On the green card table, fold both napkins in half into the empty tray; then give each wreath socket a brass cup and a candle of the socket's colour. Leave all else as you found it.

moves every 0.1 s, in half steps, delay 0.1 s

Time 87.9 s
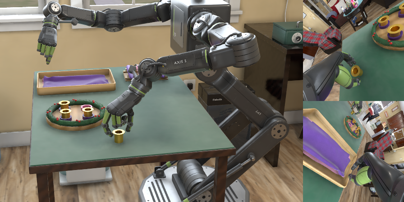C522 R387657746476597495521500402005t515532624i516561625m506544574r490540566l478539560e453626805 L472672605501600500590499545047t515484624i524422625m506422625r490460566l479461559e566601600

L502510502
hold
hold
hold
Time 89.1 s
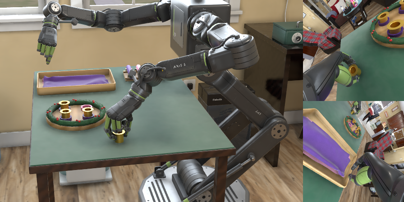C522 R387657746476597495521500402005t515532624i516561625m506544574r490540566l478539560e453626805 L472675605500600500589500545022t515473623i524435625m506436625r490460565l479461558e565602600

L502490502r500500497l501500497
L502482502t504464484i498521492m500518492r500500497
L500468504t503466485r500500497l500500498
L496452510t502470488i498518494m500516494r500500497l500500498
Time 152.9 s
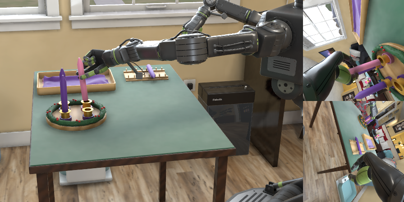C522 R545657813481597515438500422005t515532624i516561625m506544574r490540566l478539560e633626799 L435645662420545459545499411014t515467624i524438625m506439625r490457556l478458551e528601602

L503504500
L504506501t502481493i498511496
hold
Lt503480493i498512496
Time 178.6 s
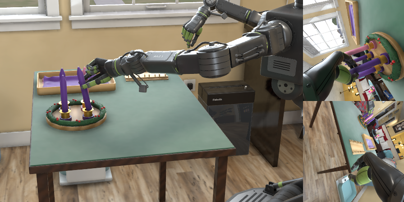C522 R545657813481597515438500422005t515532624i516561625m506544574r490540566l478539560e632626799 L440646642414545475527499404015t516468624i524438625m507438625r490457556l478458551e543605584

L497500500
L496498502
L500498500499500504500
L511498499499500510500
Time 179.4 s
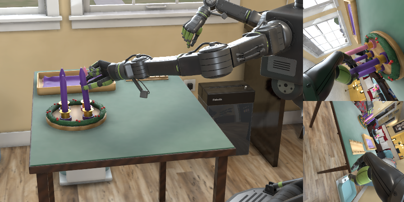C522 R545657813481597515438500422005t515532624i516561625m506544574r490540566l478539560e632626799 L441647642410536475527501404015t516467624i524438625m507438625r490457556l478458551e544605583

L516500500501500514500t502473489i498515494
L510502501
L504502501
hold
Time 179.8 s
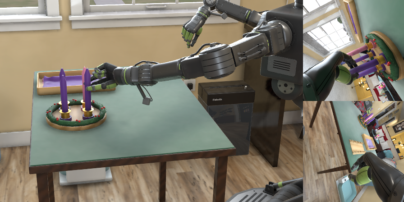C522 R545657813481597515438500422005t515532624i516561625m506544574r490540566l478539560e632626799 L444648642407527475527505404015t516468624i525438625m507438625r490457556l478458551e545605583

hold
hold
L503502500
L503508500
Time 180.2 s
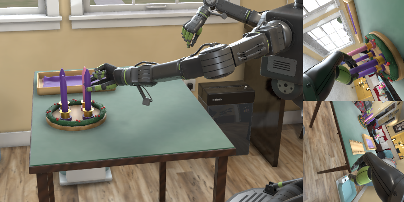C522 R545657813481597515438500422005t515532624i516561625m506544574r490540566l478539560e632626799 L443648642407527475527505404015t516468624i525438625m507438625r490457556l478458551e545605583

L503514500
L503516500
L503514500
L503508500t501479493i497511496m499510496
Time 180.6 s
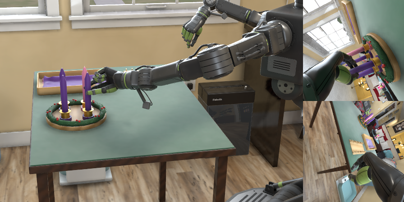C522 R545657813481597515438500422005t515532624i516561625m506544574r490540566l478539560e632626799 L443652642407527475527505404015t516468624i525438625m507438625r490457556l478458551e544606583

L503504500t500493498i499504499m500503499
Lt500501500i500499500m500499500
L503498500500502500500t500503500i501497500m500497500
Lt500504500i501495500m500495500
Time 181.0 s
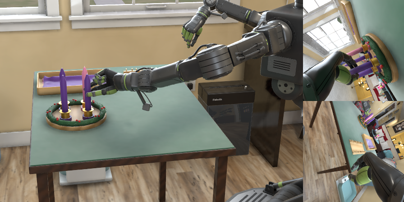C522 R545657813481597515438500422005t515532624i516561625m506544574r490540566l478539560e632626799 L443653642407527475527505404019t515470624i524437625m507436625r490457556l478458551e544606584

L503498500t500507500i500492500m500493500r500500503l501502502
Li499496500m500496500r500501504l500501502
Lt500503500r500502507l500502506
Ll500501504
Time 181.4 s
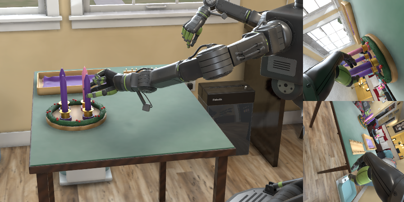C522 R545657813481597515438500422005t515532624i516561625m506544574r490540566l478539560e632626799 L444653642407527476526505404031t515476624i524430625m507430625r490458559l478459553e544606584

L509492502r500499503
L514488505r500500502l500500502
L524480506
L536474508t500506500i500493500m499494500
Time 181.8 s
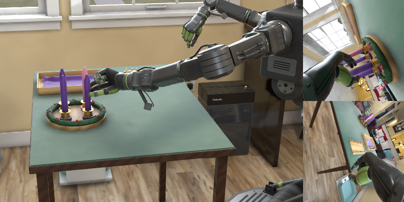C522 R545657813481597515438500422005t515532624i516561625m506544574r490540566l478539560e632626799 L445652643407527476527505404031t515477624i524430625m507430625r490459564l478460557e545605583

L550468512t500509500i500490500m499491500r500501501l501500501
L561464516m500492500l501500501
L571460520r500500501
L575460521
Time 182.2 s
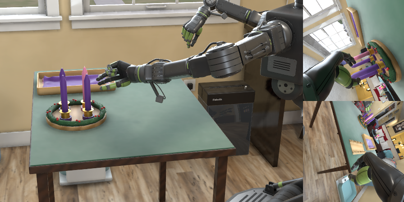C522 R545657813481597515438500422005t515532624i516561625m506544574r490540566l478539560e632626799 L455646645407527476526505404047t515484624i524422625m506422625r490460565l479461559e550603579

L571464520
L562470517
L546478511
L530486508
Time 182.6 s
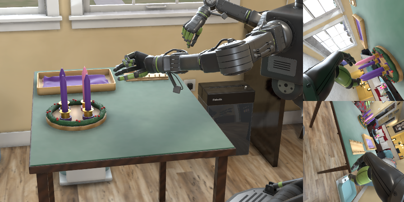C522 R545657813481597515438500422005t515532624i516561625m506544574r490540566l478539560e632626799 L471638650407527476526504404050t515485624i524421625m507421625r490460566l479461559e556600575

L514490505
L506494502
hold
hold
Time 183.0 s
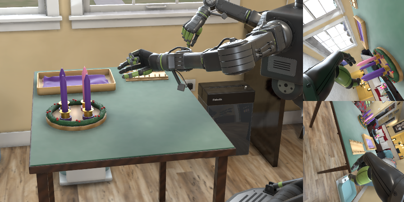C522 R545657813481597515438500422005t515532624i516561625m506544574r490540566l478539560e632626799 L473637650407527476526504404050t515485624i524421625m507421625r490460566l479461559e557599575

hold
hold
hold
hold
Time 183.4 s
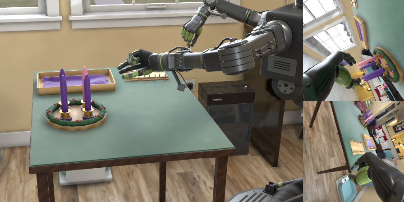C522 R545657813481597515438500422005t515532624i516561625m506544574r490540566l478539560e632626799 L473637650407527476527504404050t515485624i524421625m507421625r490460566l479460559e557599575

hold
hold
hold
hold
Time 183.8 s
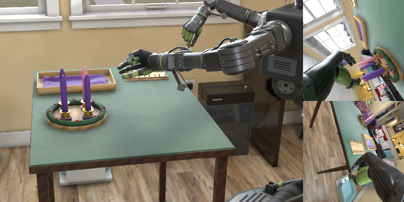C522 R545657813481597515438500422005t515532624i516561625m506544574r490540566l478539560e632626799 L473637650407527476527504404050t515485624i524421625m507421625r490460566l479461559e557599575

done
